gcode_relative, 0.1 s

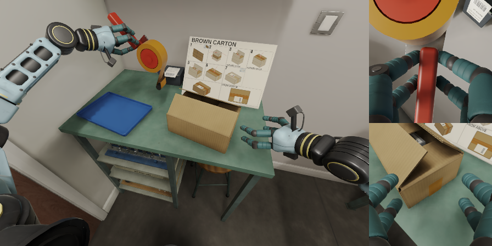R 511 -91 154, 62 63 -47, 71 -70 0, 77, tips 19 -47 131, 19 47 131, -19 47 131, -19 -48 131. L 657 410 320, 89 -40 -24, 12 70 -71, 15, tips 19 14 130, 19 -17 131, -19 -18 131, -19 12 129. Base. Head 18 46. Camera 131 27 513, 66 22 -72, 31 -95 0

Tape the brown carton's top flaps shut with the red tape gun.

T1 G91 G1 X3.4 Y8.2 Z16.1 A0.4 B0.2 C-0.5 S106.3
T1 M100 (thumb) 0.0 -4.0 0.0
T1 M100 (index) 0.0 4.0 0.0
T1 M100 (middle) 0.0 4.0 0.0
T1 M100 (ring) 0.0 -4.0 0.0
T2 G91 G1 X-1.3 Y-3.7 Z4.3 A1.1 B-0.2 C0.0 S0.0
